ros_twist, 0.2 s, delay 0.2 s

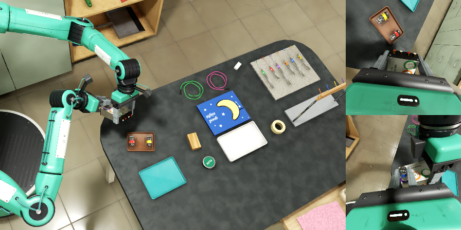R 583 49 1013, 64 42 -64, 74 -55 39, 20. L 657 6 988, 3 -49 -87, -60 -71 38, 75. Camera 666 -634 2340, 12 44 -89, 98 7 17

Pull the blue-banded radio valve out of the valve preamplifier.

right_twist: {linear: {x: 0.007, y: 0.018, z: -0.002}, angular: {x: -0.41, y: 0.10, z: -0.11}}
right_gripper: {position: 0.000}
left_twist: {linear: {x: 0.000, y: 0.000, z: 0.000}, angular: {x: 0.00, y: 0.00, z: 0.00}}
left_gripper: {position: 0.055}
